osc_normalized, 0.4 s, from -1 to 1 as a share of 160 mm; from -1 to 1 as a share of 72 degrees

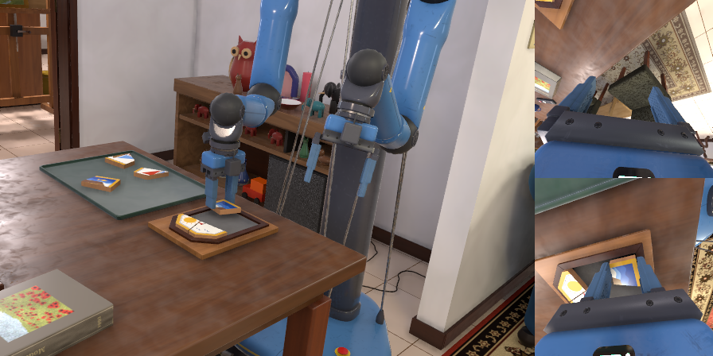R 457 -77 44, 0 0 -100, -98 22 0, 46. L 524 249 203, 34 3 -94, -48 87 -15, 94. Base. Camera 1420 685 558, -78 -52 -34, -58 81 10

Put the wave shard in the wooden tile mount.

[-0.008, -0.011, -0.043, 0.000, 0.000, 0.000, 0.24, 0.000, 0.000, 0.000, 0.000, 0.000, 0.000, -1.00, 0.000, 0.000, 0.000]
